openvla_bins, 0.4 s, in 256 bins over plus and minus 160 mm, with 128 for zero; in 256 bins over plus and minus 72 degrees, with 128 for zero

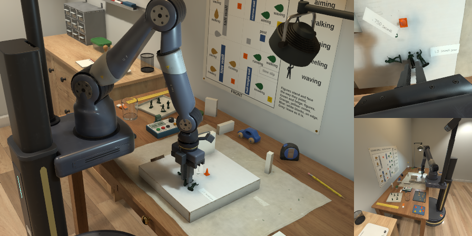R 34 204 1331, -2 89 45, 71 33 -62, 14. Base. Camera 861, 2 -89 -45

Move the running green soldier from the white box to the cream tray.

128 128 128 128 128 128 24 128 128 128
